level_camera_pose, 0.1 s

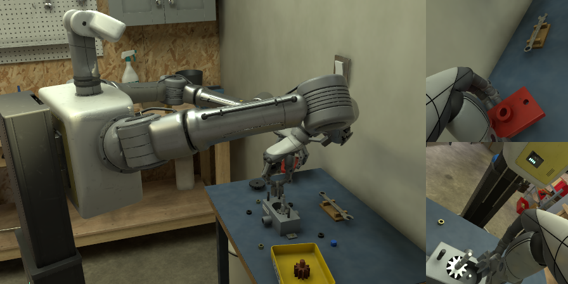R 168 575 1084, -5 100 0, -99 -5 -14, 0, tips 18 40 122, 19 62 123, 7 48 68, -11 46 60. L 254 634 1360, 0 100 0, -91 0 40, 51, tips 13 -16 134, 26 -83 135, 7 -83 135, -11 -46 60. Base. Camera 692, -1 37 93, 100 4 0
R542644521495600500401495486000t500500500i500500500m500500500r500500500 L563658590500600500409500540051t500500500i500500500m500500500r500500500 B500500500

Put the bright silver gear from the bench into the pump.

R543649520495600499401494484000t501512495i502489494 L563658590500600500409500540036t499482497i499509498m500509498r500501500
